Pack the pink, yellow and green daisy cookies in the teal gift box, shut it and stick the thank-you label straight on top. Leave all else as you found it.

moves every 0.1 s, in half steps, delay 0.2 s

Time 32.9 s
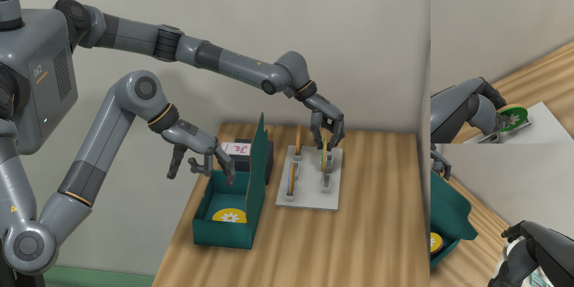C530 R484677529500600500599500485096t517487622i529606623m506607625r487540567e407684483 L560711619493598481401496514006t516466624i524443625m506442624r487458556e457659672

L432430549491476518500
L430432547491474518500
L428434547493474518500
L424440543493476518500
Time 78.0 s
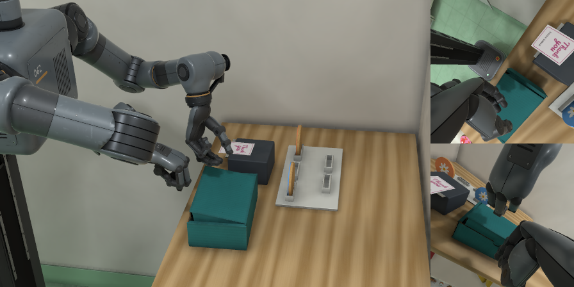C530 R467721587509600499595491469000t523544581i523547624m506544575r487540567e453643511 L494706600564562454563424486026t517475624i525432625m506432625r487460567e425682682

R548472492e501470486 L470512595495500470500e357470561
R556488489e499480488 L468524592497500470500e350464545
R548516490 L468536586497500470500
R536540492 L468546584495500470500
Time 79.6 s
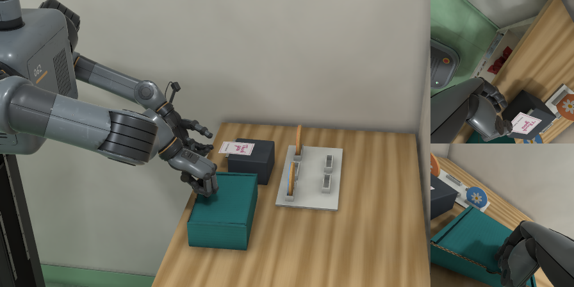C530 R483725583509600499594491467000t523543581i523547624m506544575r487540567e453643508 L483728652587509451508400496026t517475624i525432625m506432625r487460567e363668692

R512446453502514508500i500501500
R518464449507522514500i500501500 L500500500
R520482451509526518500
R520494453509528520500
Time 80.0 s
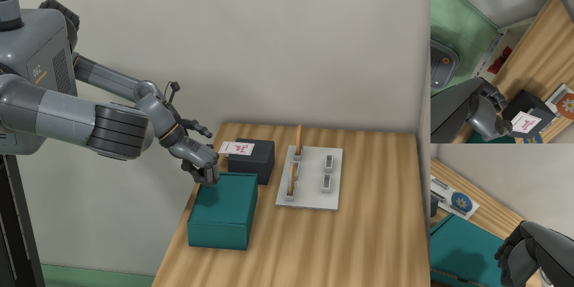C530 R485711572504600500592496460000t523543581i523547624m506544575r487540567e449633495 L483727651587509451508400496026t517475624i525432625m506432625r487460567e363668692

R520500455507528520500e487494477
R518502457507528520500e489492480
R518502459507528518500
R520500457509528518500
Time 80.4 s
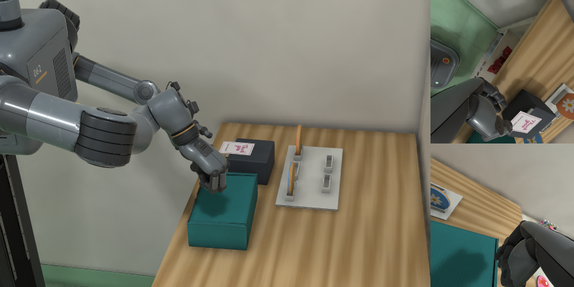C530 R489709562491599508581512442000t523543581i523547624m506544575r487540567e446631489 L483727651587509451508400495026t517475624i525432625m506432625r487460567e363668692

R520500455509528518500
R518502455509528518500
R518502457507528520500
R518502457507528520500
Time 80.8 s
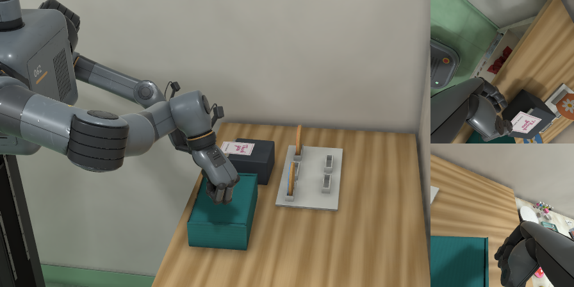C530 R492709555481597516567525430000t523543581i523547624m506544575r487540567e444632486 L483727651587509451508400496026t517475624i525432625m506432625r487460567e363668692

R518502459507528518500
R516502459507526516500
R513500469507520512500
R507502480504514508500
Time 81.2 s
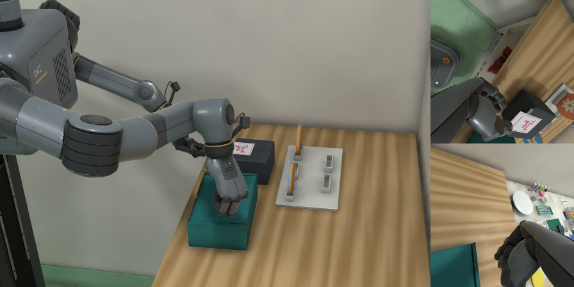C530 R496710545472592529543539419000t523543581i523547624m506544575r487540567e441633483 L483727651587509451508400496026t517475624i525432625m506432625r487460567e363668692

R504500490
R502500496500502502500 L500500500
hold
hold
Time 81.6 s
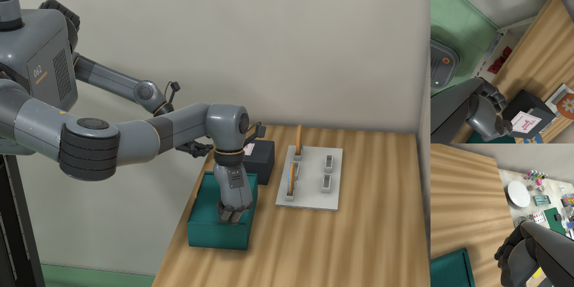C530 R497710541470589534534543417000t523543581i523547624m506544575r487540567e441633482 L483727651587509451508400496026t517475624i525432625m506432625r487460567e363668692

L508500496t500497500i500502500m500501500
L516502491t500494500i499506500m500505500
L525504485t500494500
L533502480t500494500i499506500m500505500
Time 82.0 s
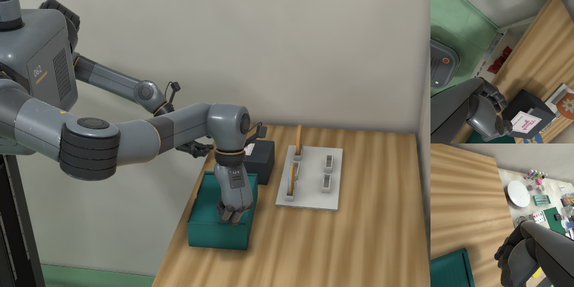C530 R497710541469589534534543417000t523543581i523547624m506544575r487540567e441633482 L483727651587509451508400496025t517474624i525433625m506432625r487460567e364668692

L535502480t500495500i499507500m500505500
L531504483t500495500i499507500m500505500
L521502487t500495500i499507500m500505500
L512500493t500495500i499506500m500506500
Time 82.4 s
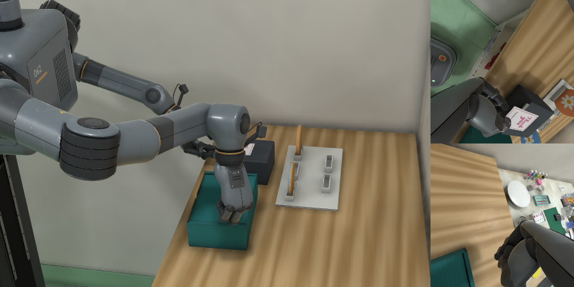C530 R498710541469589534534543416000t523543581i523547624m506544575r487540567e441633482 L491728647587509451507400496009t517466624i525441625m506439625r487460567e371674692

L506500498t500495500i500504499m500506500
Lt500495500m500506500
Lt501496499i500505499m500501499
L500500500t501492497i499507498m500502498r500500498
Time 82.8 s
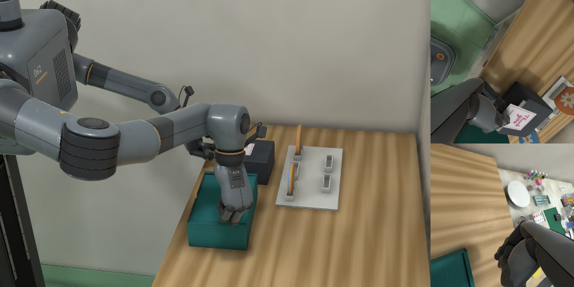C530 R497710541469589534534543417000t523543581i523547624m506544575r487540567e441633482 L493728645587509451508400496000t517462624i524447625m506446625r487460567e373675691

Lt502488495i499509497m500503497r500500497
Lr500500497
Lt501488496i499509497m500504498r500500497
L494498500r500500497
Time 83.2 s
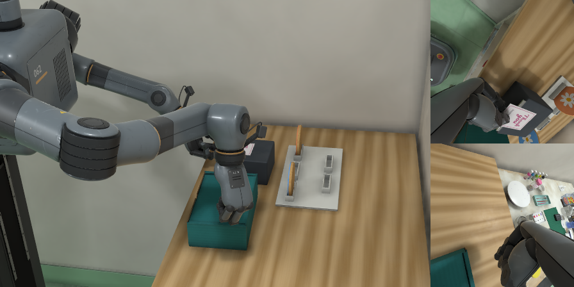C530 R498710541469589534534543417000t523543581i523547624m506544575r487540567e441633482 L493728645587509451508400496000t517461624i524448625m506447624r487460565e373675691

L490494502r500500497
L482490505
L478486505t502487495r500500497
L470478503500498504500
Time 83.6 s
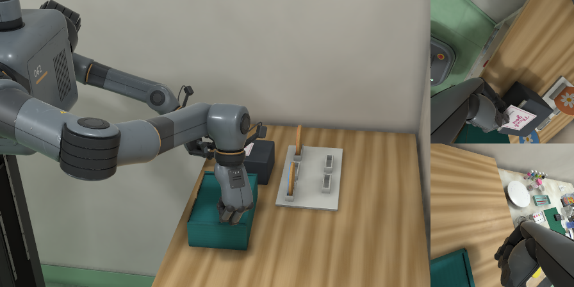C530 R498710541469589534534543417000t523543581i523547624m506544575r487540567e441633482 L492727645587509451508400496000t516461624i524450625m506447624r487460561e371674692

L468462501502498508500
L479436485503498516500r500499498
L492420464505498524500
L501434436505498526500
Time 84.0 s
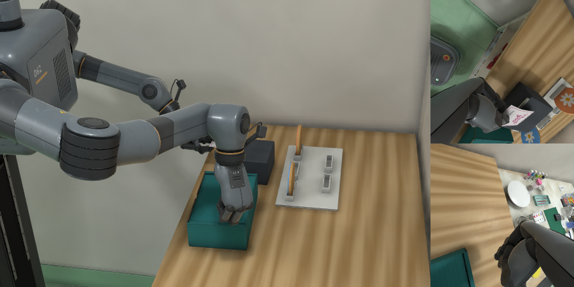C530 R497710541469589534534543417000t523543581i523547624m506544575r487540567e441633482 L486721646587513452512401495000t516461623i524450625m506447624r487460558e367668694

L506460414505498526500r500498499
L508478402505496528500
L505488400507496528500
L505494398507496526500e626556462
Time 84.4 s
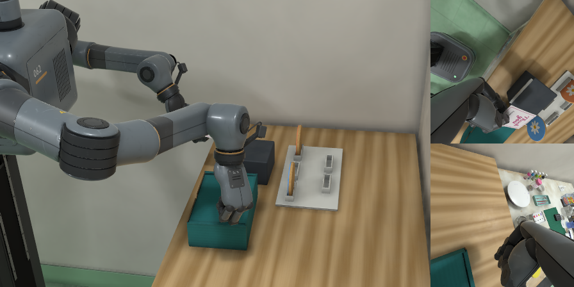C530 R497710541469589534534543416000t523543581i523547624m506544575r487540567e441633482 L486710631583531454531405492000t516461623i524450625m506447624r487458556e384674695

L505498398505498526500e625556442
L505498398505498528500e623550430
L505498398505498528500e618540419
L508498402505498526500e608528415
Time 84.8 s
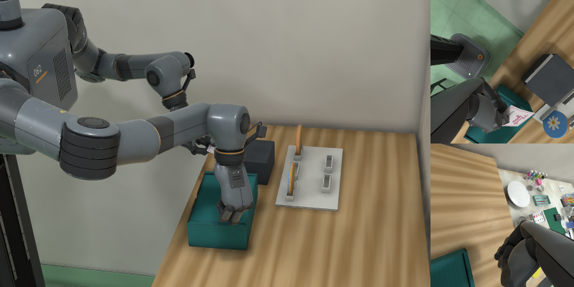C530 R498710541470589534534543416000t523543581i523547624m506544575r487540567e441633482 L487709612578547458547412489000t516461623i524450625m506447624r486457556e404683689

L506498412503498524500e601504429
L503496434503498518500e576492452
L500494460502498510500e549488474
L499496482e524492489
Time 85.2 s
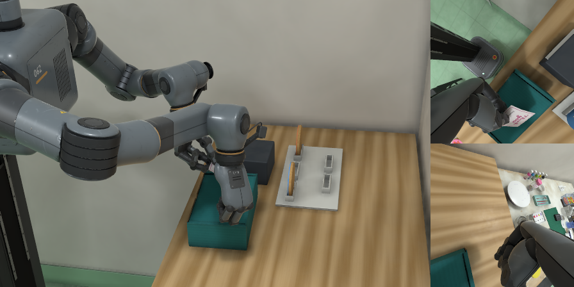C530 R498710541469589534534543416000t523543581i523547624m506544575r487540567e441633482 L487709591568563462563423486000t516461623i524450625m506447624r486457556e428688672

L500498498
hold
hold
R502502510 L500508500496498502500
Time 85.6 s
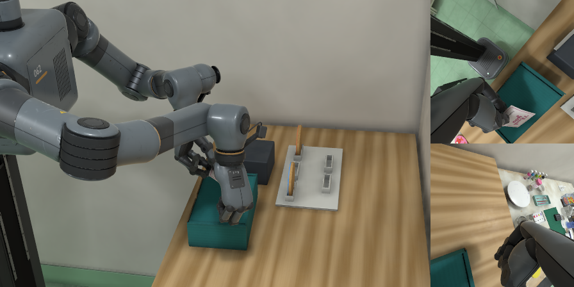C530 R497710541469589534534543417000t523543581i523547624m506544575r487540567e441633482 L487709585565566463566427486000t516461623i524450625m506447624r486457556e435687668

R503506524 L500516500494496502500t503486495m500503499
R506510548e524502533 L500524502490496500500
R509514568 L500530504488494501500
R510516580 L496530504492494502500
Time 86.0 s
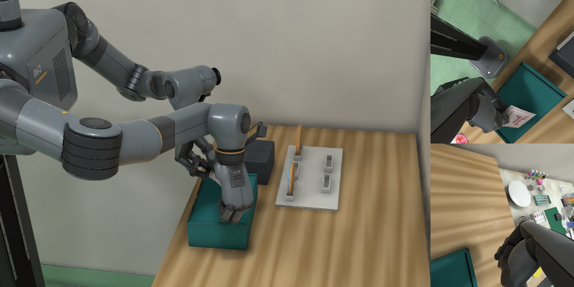C530 R498711545469589534534543417000t523543581i523547624m506544575r487540567e444634486 L488711585565566462567427489000t516461623i524450625m506447624r486457556e432688669

R510518584 L494526502494498500500
R512518584 L492524500498500500500
R510518584 L490522502
R508520580 L492520502
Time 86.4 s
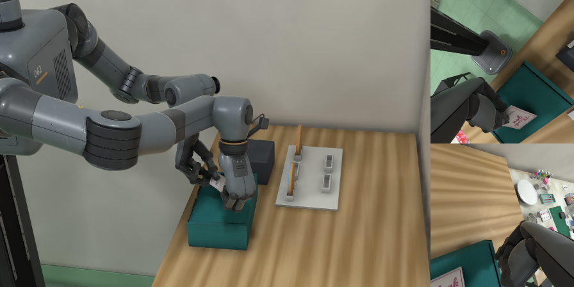C530 R500714562469589533534543416000t523543581i523547624m506544575r487540567e451638500 L487717586566564460568427496000t516461623i524450625m506447624r486457556e427690671

R505524572 L492518502
R496530554e508516550 L492514500
R486536535e503516532 L494510500
R485534517e499512512
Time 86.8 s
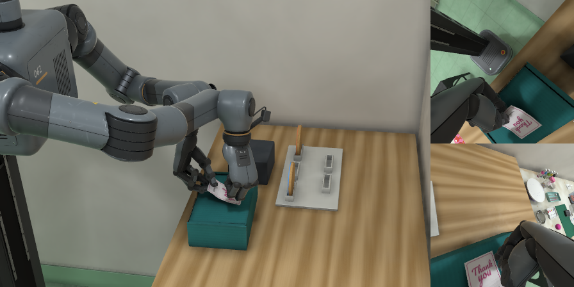C530 R502719578469589533534543416000t523543581i523547624m506544575r487540567e454642513 L485722586566564461568427495000t516461623i524450625m506447624r486457556e425690672

R490528504e498512504
R496520500500498500500 L500500498
R498516500i500502501
R498514500i500505502
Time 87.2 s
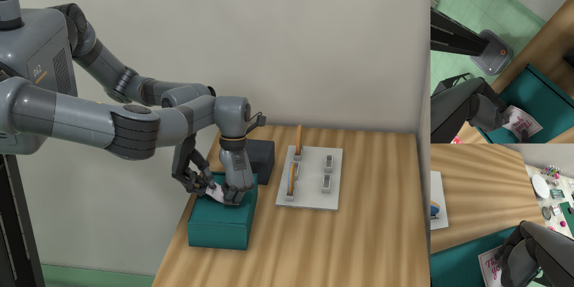C530 R499725582470589534534543417000t523542581i523544622m506544575r487540567e454644516 L484722586566564461568427495000t516461623i524450625m506447624r486457556e424690672

hold
hold
L502500502
Ri501508503 Lt502490497i500505498m500502499
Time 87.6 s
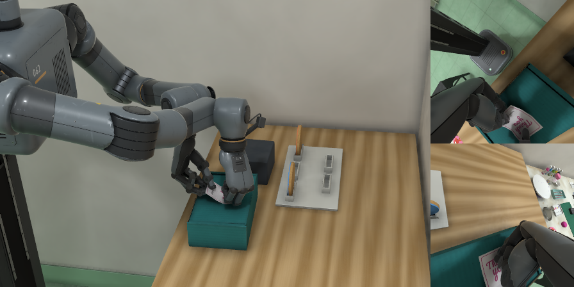C530 R500726581470589533535543417000t523542581i523541621m506544575r487540567e454645516 L484723586566564461568427495000t516461623i524450625m506447624r486457556e424690672

R496512504i501509503 Lt501496499i500502500m500501500
L504502502t500501500i500499500m500499500
R498514502 L506500502t500501500i500498501
Ri501509503 Lt500502500i500498501m500498500
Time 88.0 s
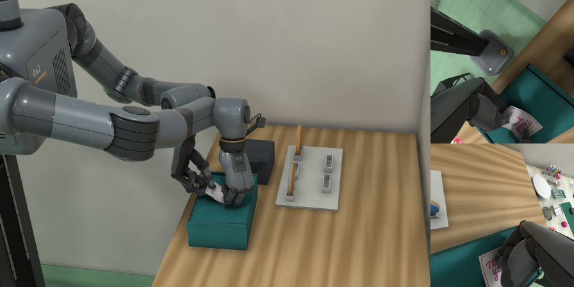C530 R499725582470589534535543417000t523542581i523542622m506544575r487540567e454645516 L484722586566564461568427495000t516462624i524449625m506447624r486457556e424690672

L504498502t500502500i500497500m500497500
Rt501502499i501510504 L502498502t500505500i501493500m500494500r500501502
Ri501511504 L502496500t500510500i502484499m500489500r500501505
Ri501512504 L502496502i502482498m500491500r500503506
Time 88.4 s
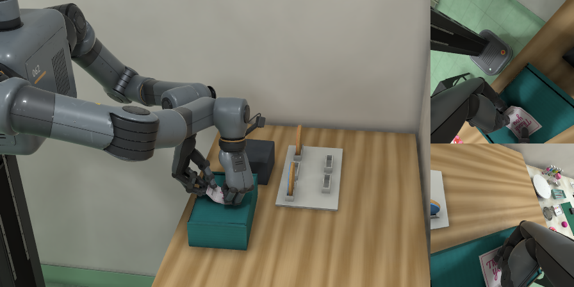C530 R499725582470589534535543417000t523542581i523542622m506544575r487540567e454645516 L485722586566564461568427495001t516464624i524448625m506444624r486457556e425690672

Ri501514505 L500494502t501505500i502482498r500502506
L494492500i501489497m500499500r500501505
Ri501516506 L494492498i500501500r500500504
Rt500502499i501517506 L494494498i499507501
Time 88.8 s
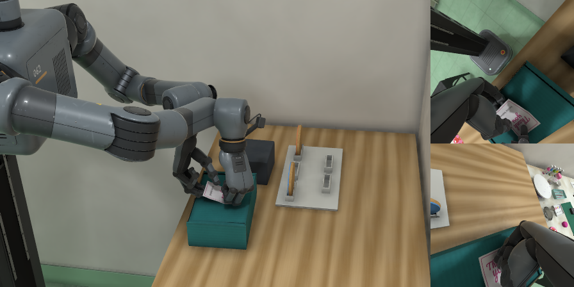C530 R499726582469589534535543417000t523542581i523540621m506544575r487540567e454645516 L485721586566564461568427495024t516472624i526430624m506434625r487460562e425690672

Ri502518506 L492494498m500500499
Ri502519506 L490496500
Ri502521507 L490496500m500500498
R500512498i502522507 L488496501m500501498
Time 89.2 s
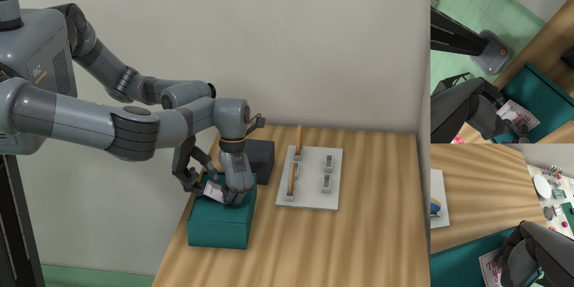C530 R499726582469589534535543417000t523543581i523541621m506544575r487540567e454645516 L485720587567564461568427496023t517472624i525433624m506433626r487460566e425690672

Ri502523507 L484496501
Ri502525507 L482496501m500501498
Ri502526507 L480498503
Ri502526507 L476498503m500501499
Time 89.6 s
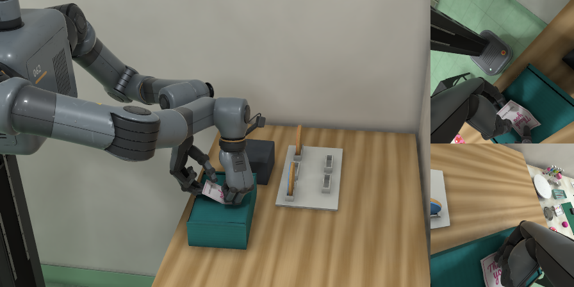C530 R500726582469589534535544417000t523543581i523542621m506544575r487540567e454645516 L483720587566564461568427496023t517472624i525433624m506433625r487460566e424690673

L466498506
Ri502526506 L460498508m500500501e471502513
L463496520508506500500
Ri502526506 L473492533514510497500
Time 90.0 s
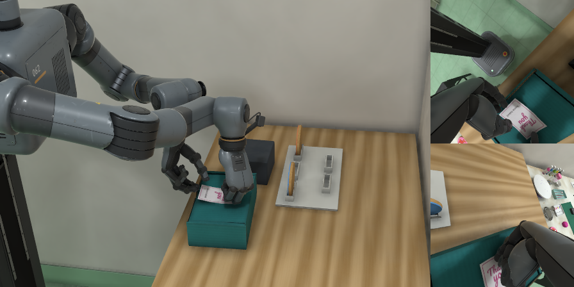C530 R499725582470589534535544417000t523544580i523544622m506544575r487540567e454645516 L477719588566564461568427496022t517472624i525433624m506434623r487460566e421689675

Ri502526506 L496494546512508497500
L517498557508504500500
L533500561
Ri502527506 L543500556
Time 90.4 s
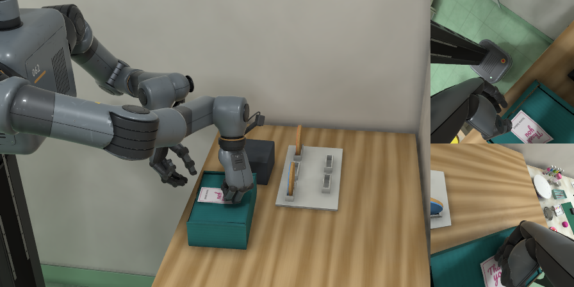C530 R499725583470589534535544417000t523544581i523544623m506544575r487540567e454645516 L471718595565565462566426487022t517472624i525433624m506434624r487460566e418686681

Ri502528506 L552502542e499488512
Ri503529506 L561504525
L566506509
L564510499
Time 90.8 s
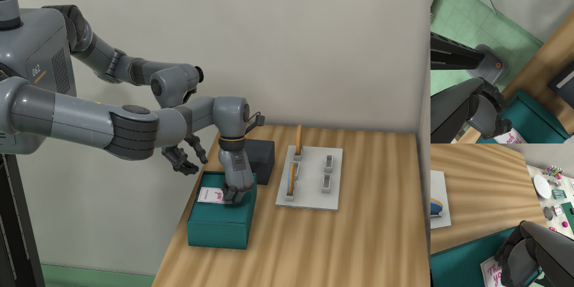C530 R499725583470589534535543417000t523544581i523544623m506544575r487540567e454645516 L481718607565566462566427486022t517472624i525433624m506434624r487460566e417681686

Ri502527505 L544518496
L524524499
L510522500
L506516500
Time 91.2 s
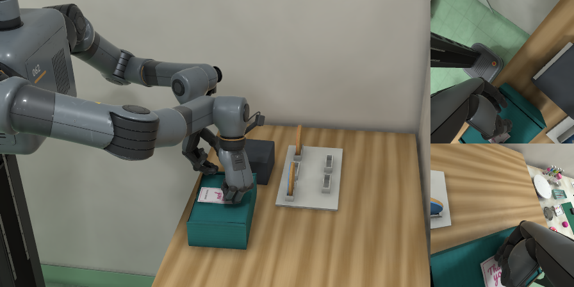C530 R499725583470589534535544417000t523544581i523545623m506544575r487540567e454645516 L491720607565566462566427486022t517472624i525433624m506434624r487460566e422682684

hold
hold
R490516494i502527505 Li500500501
R480514497
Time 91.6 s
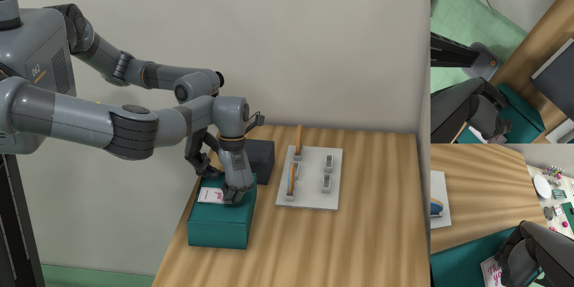C530 R499725583470589534535544417000t523544581i523545623m506544575r487540567e454645516 L492723608565566462566426486022t517472624i525434624m506434624r487460566e422682683

R466510502i502527505 Lm500499501
R452510504 L502504498
R444512507498500504500i502522503 L502504500500502500500i500499500
R444516507i502521502 Lm500498501
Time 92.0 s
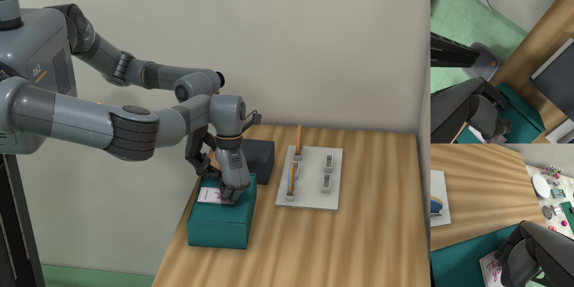C530 R496724583471589534535543417000t523544580i524552625m506544575r487540567e454644513 L492723608565566462567427486021t517472624i525434625m506435624r487460566e422682683

R444518507 L502502500500500500500m500497501
R442520511i502517502
R453522522i501514501
R469520531i501512501 Lm500497501
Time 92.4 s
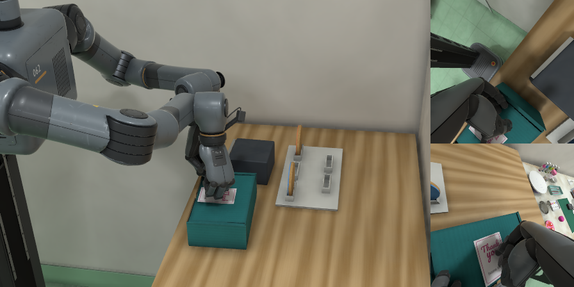C530 R486723585472590534535542417000t523544580i524558627m506544575r487540567e453644510 L492723607564566462567427485021t517472624i525434625m506435625r487460566e422682684

R497520526i501510501
R523520517i501509501e503506526 L502504502
R540516508i501509501e503500522 Lm500496500
R548514500i501509502e503500520
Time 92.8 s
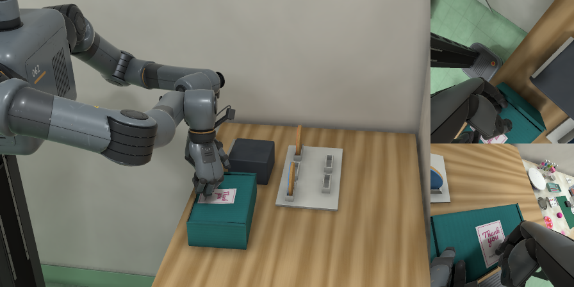C530 R483723588471590533535542416000t523544580i524557627m506544575r487540567e453645513 L492723607565566462566427485022t517472624i525434625m506435625r487460566e422682683

R550512492i501508501
R545510486i501508502
R535508476i501509502 L500502498
R523506467i501508503
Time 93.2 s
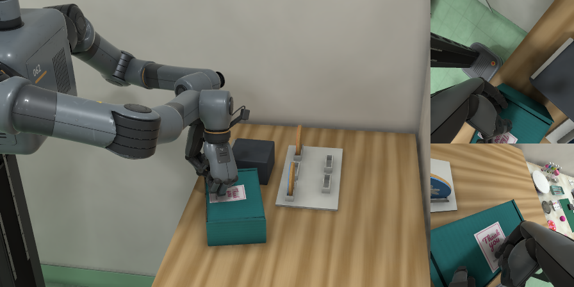C530 R493724589469589533535543417000t523544580i524550624m506544575r487540567e454645518 L492723608565566462566427486021t517472624i525434625m506435624r487460566e421682684

R508506456i501508502 Lm500495502
R496506452i501508502
R480506463i501507502
R465504482i500505502
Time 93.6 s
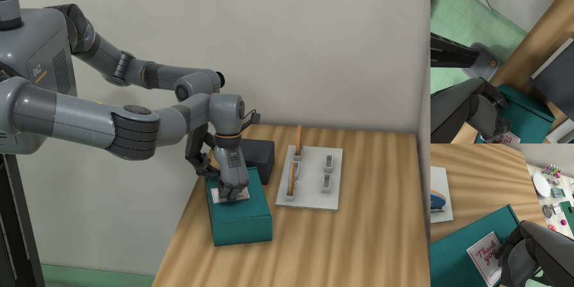C530 R496725582469589533535543417000t523544580i524549624m506544575r487540567e453645513 L492723608565566462567427486022t517472624i525434625m506434624r487460566e422682684

R456504496i500504502
R452506502i500502501e497498486
R450506506i500501500
R452504506i500500499
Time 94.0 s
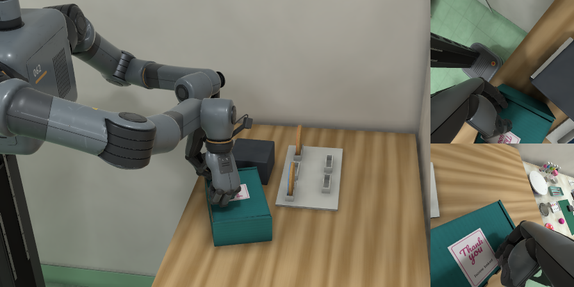C530 R489725579470589533535543417000t523544580i524550624m506544575r487540567e452644507 L492723607564566462567427485022t517472624i525434625m506434625r487460566e422682684

R462504504i500496499
R472500505i500498500 L502504500
R484486503i500497499 Lm500497501
R494466496i500497498 L502502502
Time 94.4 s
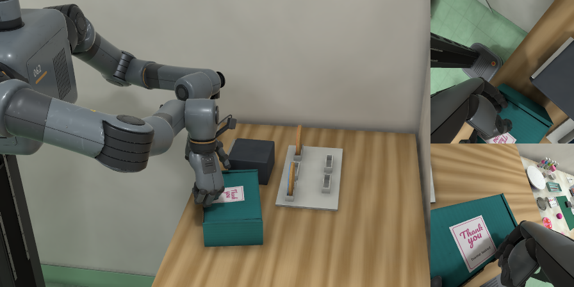C530 R481725580470589533535543417000t523544580i524549624m506544575r487540567e451645505 L492723607564566462567427485022t517472624i525434625m506433625r487460566e422682684

R501442482i500497499 L502492504
R504428466i500500501 L500476506
R505432440i500501501e483454445 L493452516m500500499
R504444420e473456433 L487438531m500502499
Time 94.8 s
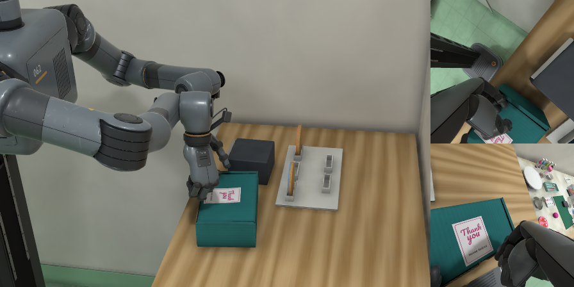C530 R479716578469589533535543417000t523544580i523546623m506544575r487540567e450639500 L492721608564567462567427485023t517472624i525434625m506431626r487460566e422682684

R504456420e469464435 L480440547m500503499e475474533
R505468432 L479450561e462472538
R506478454 L481462561
R503486474 L484472551
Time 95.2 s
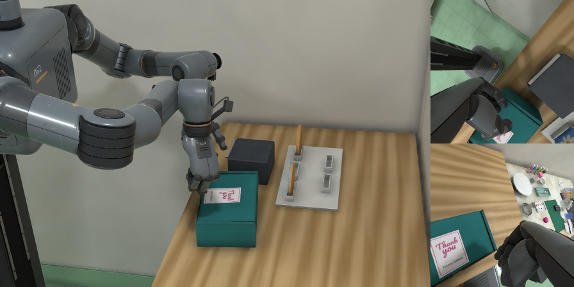C530 R480705562469589534535543417000t523544580i524548624m506544575r487540567e444631486 L489709616565566462566427486022t517472624i525434625m506433625r487460566e417676691

R501494488 L490482535
L495490520
L496496510
hold
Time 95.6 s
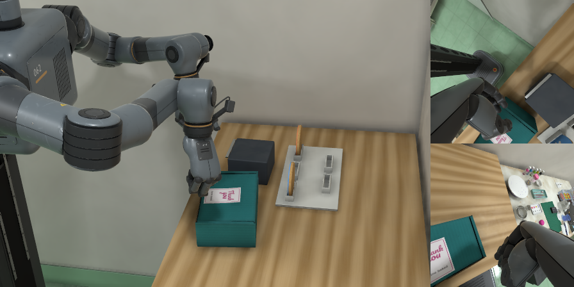C530 R481702557469589533535543417000t523544580i524548624m506544575r487540567e442630484 L486704625565566462566427486022t517472624i525434625m506434625r487460566e412672696

L500500500
hold
hold
R506506510
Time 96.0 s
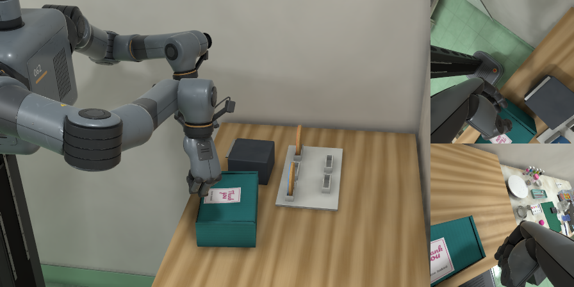C530 R481702557469589533535543417000t523544580i524548624m506544575r487540567e442630484 L486703627565566462566427486022t517472624i525434625m506434625r487460566e411671696

R513512523
R526522541500496500500
R537530558
R543534568500496500500
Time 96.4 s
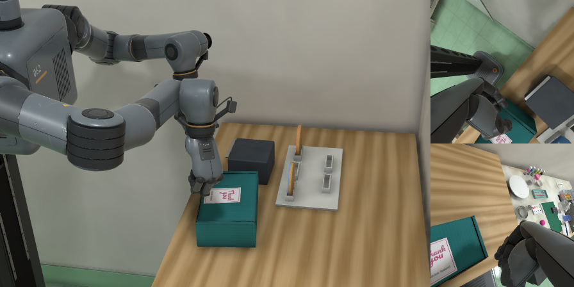C530 R483704560469589533535543417000t523544580i524548624m506544575r487540567e446632489 L485703626565566462566427486022t517472624i525434625m506434625r487460566e411671696

R543534570500494498500
R543534568500494498500
R541534566500494498500
R539536564
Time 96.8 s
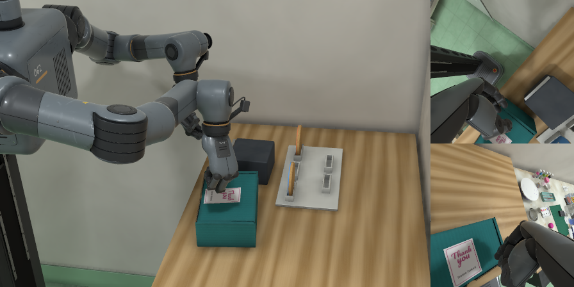C530 R492711575467589532538543418000t523544580i524548624m506544575r487540567e453638505 L486703627565566462567427486022t517472624i525434625m506434625r487460566e411671696

R537538560502496498500e509520576
R526540541e505518558
R513542521
R504536508500500498500
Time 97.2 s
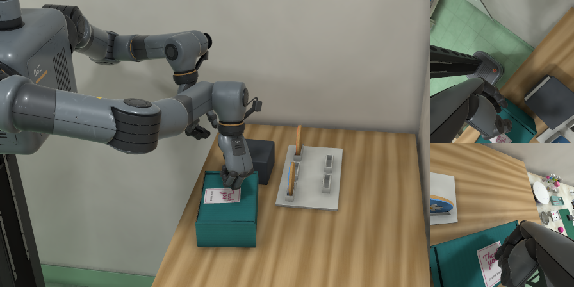C530 R500719588466589531541543420000t523544580i524548624m506544575r487540567e455643522 L486703627565566462567427486022t517472624i525434625m506434625r487460566e411671696

R500526502
R500518498
hold
R496502502i500505502
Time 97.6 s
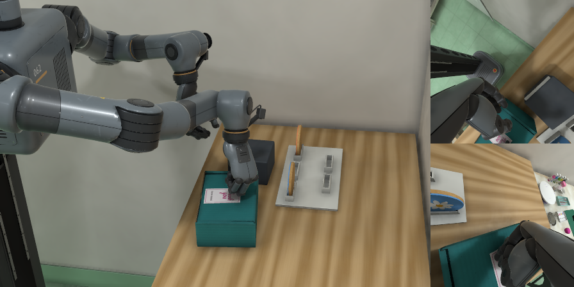C530 R502725589467589531542543420000t523544581i523544623m506544575r487540567e454645524 L485703626565566462566427486022t517472624i525434625m506434625r487460566e411671696

R496486500 L502502502
R491458488i500506502
R487436471i500502501
R475436443i500499500e497458426
